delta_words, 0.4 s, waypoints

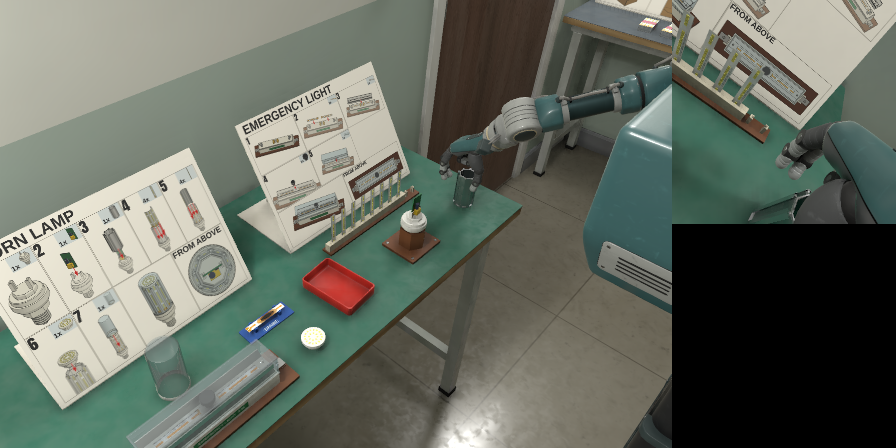R 290 788 1065, 0 100 -1, -72 0 70, 58, tips 15 11 125, 24 85 126, 6 83 125, -10 40 66, -22 39 59. Base. Camera 874, 0 66 76, 100 0 0

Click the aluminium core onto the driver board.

R down 11 tipaway 0 open 2t500499500i500498500m500500500r500500501l501500499 B500500500
